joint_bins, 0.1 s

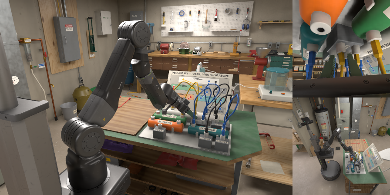R joints 22 45 102 -106 28 135, 595 -304 976, 38 -64 -66, 86 51 0, 27. Torso joints 496. Base. Camera -433 -467 1445, 86 37 -33, 39 -92 -2

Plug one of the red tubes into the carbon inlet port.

127 126 130 130 129 127 64 128 128 128 128
